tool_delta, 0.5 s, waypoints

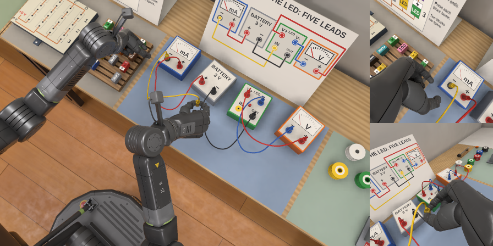R 24 860 289, 10 72 69, 99 -1 -13, 0, tips 15 37 124, 16 57 125, 7 45 63, -10 43 56, -22 42 51. L -137 940 497, 64 76 -14, 34 -44 -83, 18, tips 14 -24 124, 15 -69 125, 7 -44 74, -10 -40 66, -22 -39 59. Base. Camera 1873, -1 96 26, 100 1 0

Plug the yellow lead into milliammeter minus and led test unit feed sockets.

R495568562474499526500t505532485i507468483m500499500r500499500l501500501 L475573470498504539501t500500500i500500500m500500500r500500500l500500499 B500500500
